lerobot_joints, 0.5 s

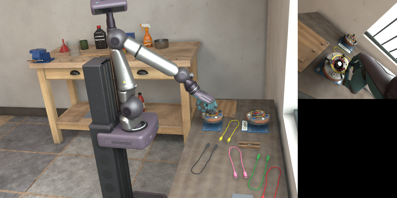R joints 10 -6 22 129 -13 20 22, 425 77 82, 0 0 -100, 100 2 0, 3, tips 18 34 106, 19 59 108, 7 45 63, -10 42 56, -22 41 51. Torso joints 571. Base. Camera 662 -1427 829, -31 87 -39, 95 29 -10
{"j1.pos": 9.9, "j2.pos": -5.6, "j3.pos": 21.8, "j4.pos": 129.2, "j5.pos": -13.3, "j6.pos": 20.0, "j7.pos": 22.1, "grip.pos": 3, "thumb_x.pos": 17.6, "thumb_y.pos": 33.6, "thumb_z.pos": 105.9, "index_x.pos": 18.6, "index_y.pos": 58.6, "index_z.pos": 107.8, "middle_x.pos": 6.6, "middle_y.pos": 44.7, "middle_z.pos": 62.6, "ring_x.pos": -10.3, "ring_y.pos": 41.9, "ring_z.pos": 56.2, "little_x.pos": -21.9, "little_y.pos": 41.4, "little_z.pos": 51.1, "t1.pos": 571.2, "forward.pos": 0.0, "left.pos": 0.0, "turn_left.pos": 0.0}

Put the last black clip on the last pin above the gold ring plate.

{"j1.pos": 10.3, "j2.pos": -4.9, "j3.pos": 21.9, "j4.pos": 129.5, "j5.pos": -14.4, "j6.pos": 19.1, "j7.pos": 22.8, "grip.pos": 0, "thumb_x.pos": 17.8, "thumb_y.pos": 37.7, "thumb_z.pos": 103.5, "index_x.pos": 19.1, "index_y.pos": 52.5, "index_z.pos": 105.0, "middle_x.pos": 6.6, "middle_y.pos": 44.7, "middle_z.pos": 62.5, "ring_x.pos": -10.5, "ring_y.pos": 42.1, "ring_z.pos": 56.1, "little_x.pos": -21.2, "little_y.pos": 40.7, "little_z.pos": 51.6, "t1.pos": 571.2, "forward.pos": 0.0, "left.pos": 0.0, "turn_left.pos": 0.0}
